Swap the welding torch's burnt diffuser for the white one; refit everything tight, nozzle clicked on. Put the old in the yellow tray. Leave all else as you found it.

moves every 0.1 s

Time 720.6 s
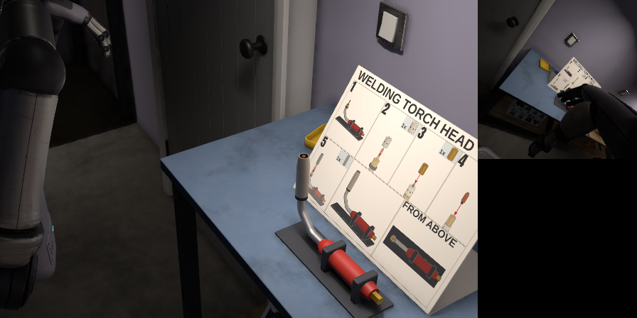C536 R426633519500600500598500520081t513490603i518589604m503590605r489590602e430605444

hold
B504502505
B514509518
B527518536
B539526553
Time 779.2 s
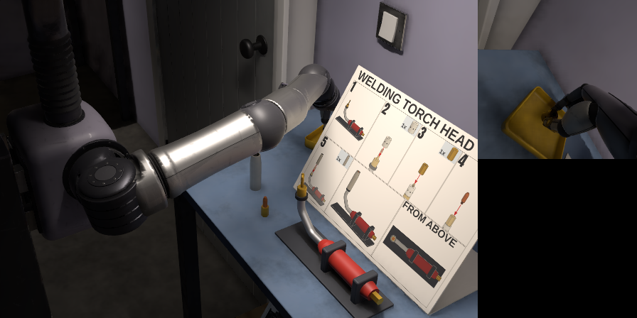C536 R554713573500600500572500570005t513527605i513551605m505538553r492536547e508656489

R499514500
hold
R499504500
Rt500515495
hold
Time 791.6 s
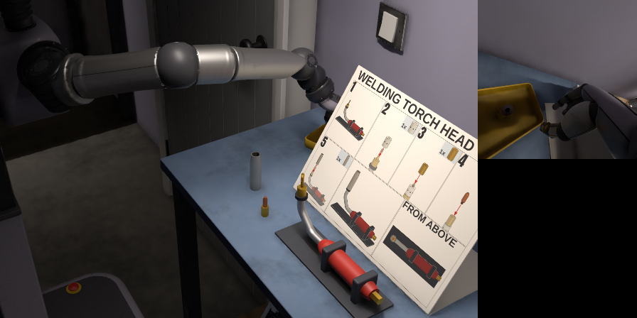C536 R557707559500600500597500474017t513519605i513560606m505537563r492534556e470646528

R501499495 B500504500
R501499495 B501504500
R501499496 B501503500
R501499497 B500503500
hold
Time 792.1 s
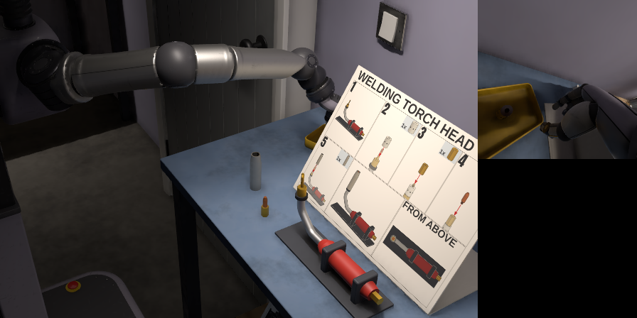C536 R557707559500600500597500474017t513519605i513560606m505537563r492534556e469646530

R499499498
hold
R498499503
R496499505 B501501499
hold
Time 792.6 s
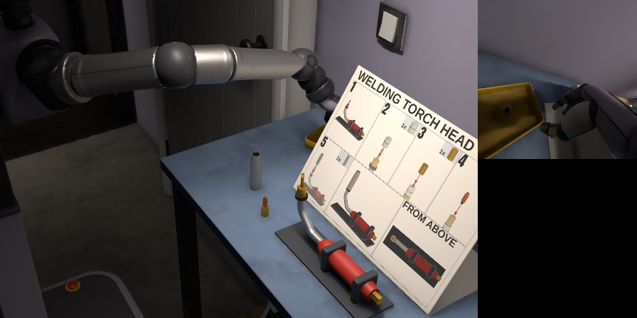C536 R557707559500600500597500474017t513519605i513560606m505537563r492534556e469646530

R496498503 B502502499
R497499501500499500500 B503502499
R497499499 B504502498
R497499499 B504502497
R496499498 B505503497
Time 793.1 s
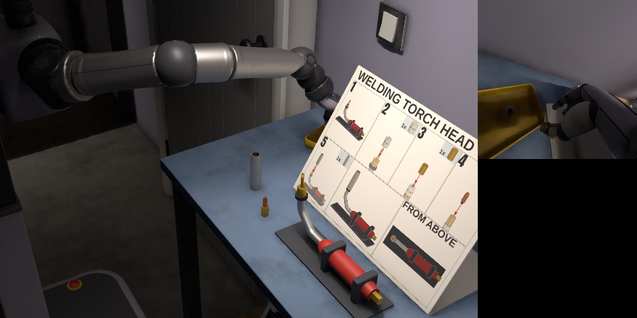C536 R557707560500600500597500474017t513519605i513560606m505537563r492534556e469646530

R495499498 B505504497
R495499498500499500500 B506504497
R495499498 B506504497
R495499497 B507505496
R495499497500499500500 B507505496
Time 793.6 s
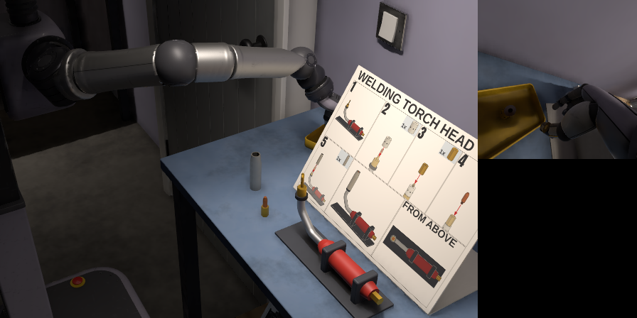C536 R557707560500600500597500474017t513519605i513560606m505537563r492534556e469645530

R494498497 B508505495
R493498497500498500500 B508506495
R493499496 B509506495
R493499496 B510507495
R493499496500499500500 B510507495
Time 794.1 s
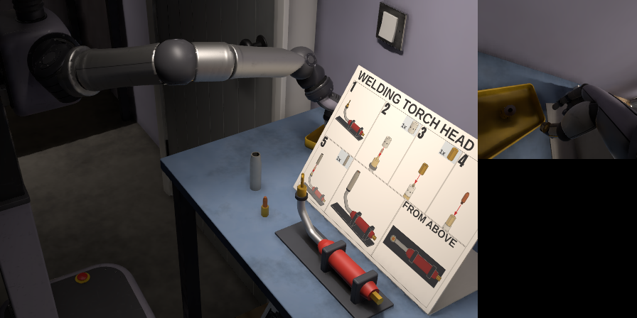C536 R557707560500600500597500474017t513519605i513560606m505537563r492534556e469645530

R493499496500499500500 B510507494
R492499496500498500500 B511507494
R492499494 B512507493
R492500495500498500500 B512508493
R492499496500498500500 B512508493
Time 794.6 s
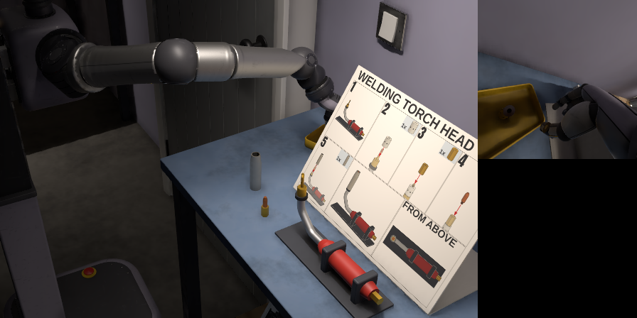C536 R557707559500600500596500474017t513519605i513560606m505537563r492534556e469645530

R491499495500498500500 B512509493
R490498495500498500500 B513509493
R490499494499498500500 B513509493
R491499494499498500500 B514509493
R491500494500498500500 B514509492
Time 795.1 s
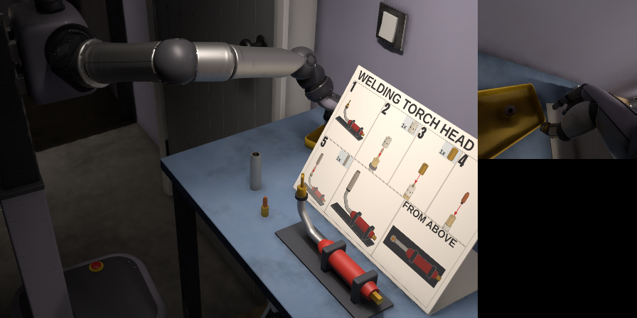C536 R557707560500600500597500474017t513519605i513560606m505537563r492534556e469645531

R491499494500498500500 B514510492
R490499494500498500500 B514510492
R489498494500498500500 B515510492
R489499494500498500500 B515510491
R490500493500498500500 B515510491
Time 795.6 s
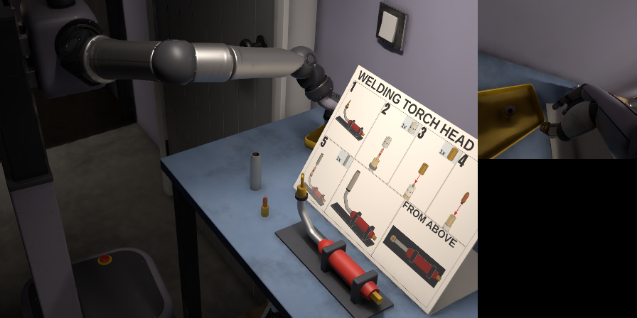C536 R557707560500600500596500473017t513519605i513560606m505537563r492534556e469646531

R490499493500497500500 B515510491
R489499494 B516510492
R490499494500497500500 B516510492
R490500494 B515510491
R490499494500498500500 B515511491
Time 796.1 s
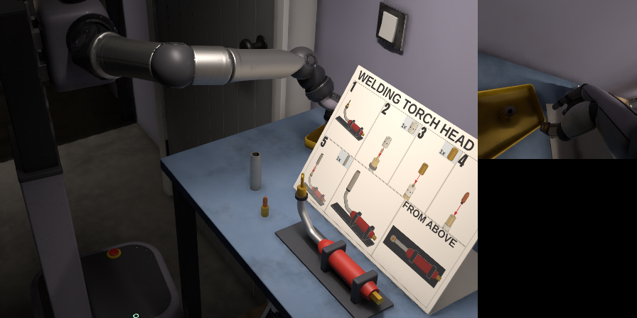C536 R557707560500600500597500474017t513519605i513560606m505537563r492534556e468647532

R489499493500498500500 B515511491
R489498494500498500500 B516511491
R490499494500497500500 B516510491
R490500493 B516510492
R490500493500498500500 B515510492
